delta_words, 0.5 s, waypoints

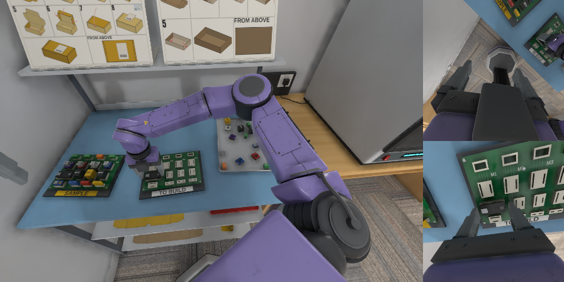R -223 520 312, 0 100 0, 99 0 16, 64. L -397 261 119, 0 100 0, 82 0 58, 94. Base. Head -35 48. Camera 570, 0 74 67, 100 0 0

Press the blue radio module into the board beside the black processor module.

R right 183 up 16 away 67 ccw 2 close 22 L right 0 B500500500
